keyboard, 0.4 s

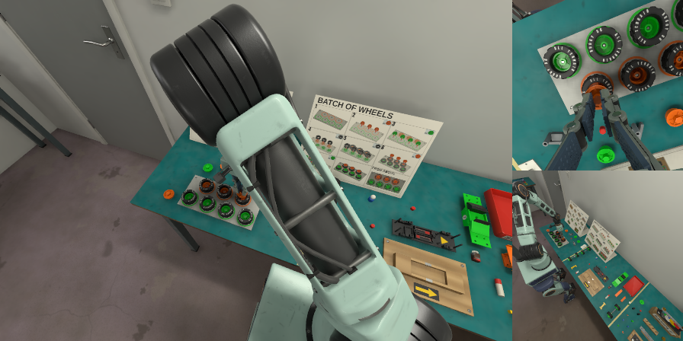R -51 681 391, -1 100 0, -90 -1 43, 12. Base. Camera 767, 0 82 57, 100 0 0

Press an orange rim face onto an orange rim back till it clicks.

> d1 f8 s2 x5
